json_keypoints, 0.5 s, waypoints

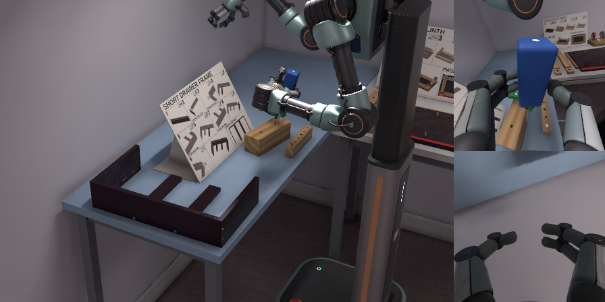R 658 -150 366, 51 28 -81, 6 93 36, 36, tips 0 -27 129, 12 26 131, -12 26 131. L 270 26 274, 8 -96 -26, -98 -3 -21, 35, tips 0 29 146, 12 -23 145, -12 -23 144. Base. Camera -588 1986 1270, 42 -75 -51, -87 -49 0
{"right": {"points": [596.1, -182.9, 463.8, 655.8, -175.7, 356.3, 659.3, -123.9, 376.0], "thumb": [0.0, -26.9, 129.4], "index": [11.5, 25.6, 130.6], "middle": [-11.5, 25.8, 130.6]}, "left": {"points": [260.4, 142.0, 304.6, 243.1, 25.7, 268.0, 297.1, 27.2, 279.4], "thumb": [0.0, 29.1, 146.0], "index": [11.5, -23.4, 144.6], "middle": [-11.5, -23.0, 144.4]}, "base": [0.0, 0.0, 0.000]}

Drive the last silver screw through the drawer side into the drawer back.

{"right": {"points": [596.0, -182.9, 463.9, 655.8, -175.8, 356.4, 659.3, -123.9, 376.2], "thumb": [0.0, -27.1, 129.5], "index": [11.5, 26.0, 131.1], "middle": [-11.5, 25.8, 130.9]}, "left": {"points": [240.8, 138.5, 258.4, 224.3, 21.0, 230.8, 265.0, 22.6, 230.2], "thumb": [0.0, -10.3, 128.3], "index": [11.5, 9.4, 128.7], "middle": [-11.5, 9.7, 128.3]}, "base": [0.2, 0.2, 0.000]}
